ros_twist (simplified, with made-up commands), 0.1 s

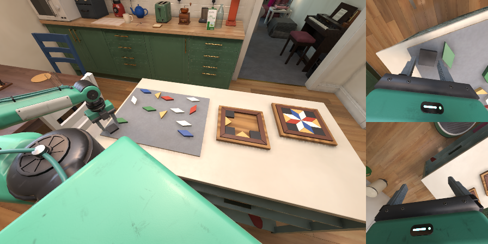R 458 -459 309, 0 0 -100, 0 100 0, 110. L 234 611 47, 0 0 -100, 100 -9 0, 58. Base. Head 38 49. Camera 113 48 580, 52 40 -76, 61 -79 0

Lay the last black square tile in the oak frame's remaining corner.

right_twist: {linear: {x: 0.000, y: 0.000, z: 0.000}, angular: {x: 0.00, y: 0.00, z: 0.00}}
right_gripper: {position: 0.110}
left_twist: {linear: {x: 0.002, y: -0.001, z: -0.049}, angular: {x: 0.00, y: 0.00, z: 0.00}}
left_gripper: {position: 0.058}
cmd_vel: {linear: {x: 0.000, y: 0.000}, angular: {z: 0.00}}
head: {pan: 0.00, tilt: 0.00}
